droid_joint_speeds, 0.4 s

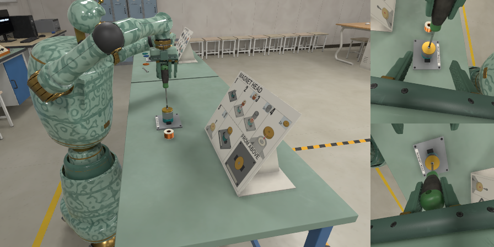R joints 136 6 -98 85 -93 108 113, 472 25 233, 1 0 -100, 95 31 0, 32. L joints 110 63 -81 123 136 -66 -6, 455 121 207, 11 -73 -68, -99 -15 0, 72. Torso joints 211. Base. Camera 739 -954 540, -16 86 -48, 99 17 -2

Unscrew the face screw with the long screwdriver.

[0.01, 0.01, -0.01, 0.02, 0.02, -0.02, -1.17, 1.00, 0.00, 0.00, 0.00, 0.00, 0.00, 0.00, 0.00, 0.34, 0.000, 0.000, 0.000, 0.000]
